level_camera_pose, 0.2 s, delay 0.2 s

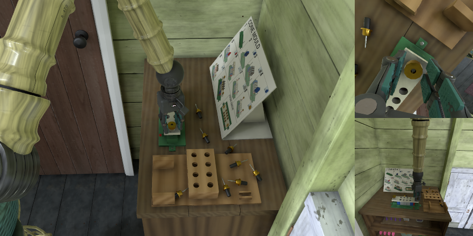R -19 930 815, 1 100 -1, -94 1 -33, 38. Base. Camera 1852, 0 74 67, 100 0 0
R495733454501600499406501467038 B500500500

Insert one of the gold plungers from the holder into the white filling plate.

R496729454501600499405501469038
